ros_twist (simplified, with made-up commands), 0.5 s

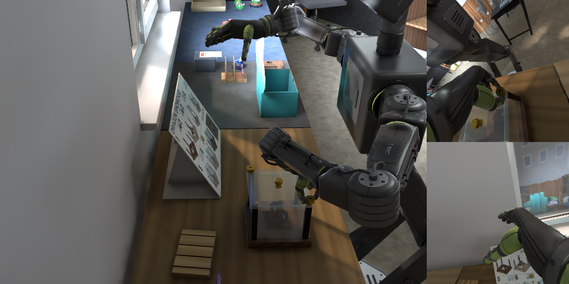R 455 -92 1277, 50 72 -47, 86 -36 35, 96, tips 15 -12 123, 21 106 124, 4 106 125, -13 107 122, -28 104 102. L 243 222 974, -1 -1 -100, 92 38 -1, 10, tips 16 -31 124, 15 -66 125, 7 -44 70, -10 -41 62, -22 -41 56. Camera 480 1144 1754, 1 -84 -54, -100 0 -2

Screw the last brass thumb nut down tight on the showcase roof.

right_twist: {linear: {x: 0.000, y: 0.000, z: 0.000}, angular: {x: 0.00, y: 0.00, z: 0.00}}
right_gripper: {position: 0.096}
right_thumb: {thumb_x: 0.000, thumb_y: 0.000, thumb_z: 0.000}
right_index: {index_x: 0.000, index_y: 0.000, index_z: 0.000}
right_middle: {middle_x: 0.000, middle_y: 0.000, middle_z: 0.000}
right_ring: {ring_x: 0.000, ring_y: 0.000, ring_z: 0.000}
right_little: {little_x: 0.000, little_y: 0.000, little_z: 0.000}
left_twist: {linear: {x: 0.000, y: 0.000, z: 0.000}, angular: {x: 0.00, y: 0.00, z: 0.00}}
left_gripper: {position: 0.000}
left_thumb: {thumb_x: -0.014, thumb_y: -0.007, thumb_z: -0.001}
left_index: {index_x: 0.008, index_y: 0.004, index_z: -0.001}
left_middle: {middle_x: 0.000, middle_y: 0.000, middle_z: 0.000}
left_ring: {ring_x: 0.000, ring_y: 0.000, ring_z: 0.000}
left_little: {little_x: 0.000, little_y: 0.000, little_z: 0.000}
